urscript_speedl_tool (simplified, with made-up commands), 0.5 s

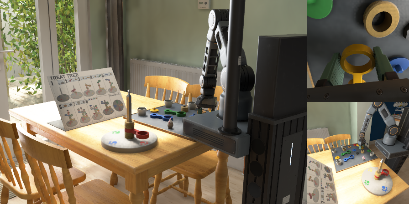R 283 541 1767, 0 100 0, -92 0 39, 56. Base. Camera 592, 0 25 97, 100 0 0

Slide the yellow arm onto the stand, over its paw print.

speedl(in_tool([0.104, 0.078, -0.195, 0.02, 0.00, -1.27]), a=5)
rq_move(132)
set_base([0.000, 0.000, 0.000])
